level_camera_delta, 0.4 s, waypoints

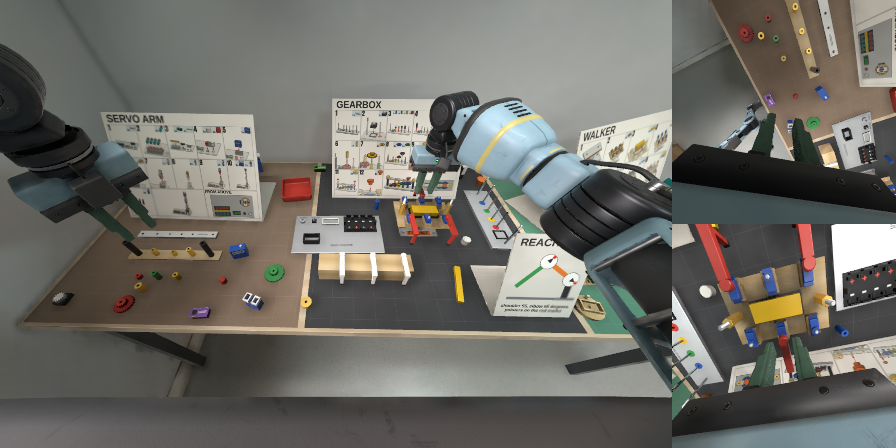R 246 408 484, 0 100 0, -100 0 2, 24. L -328 281 238, 1 100 0, 60 -1 80, 24. Base. Head 0 49. Camera 1306, 0 76 66, 100 0 0

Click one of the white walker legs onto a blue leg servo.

R491469480500461500500 L500500500 B500500500
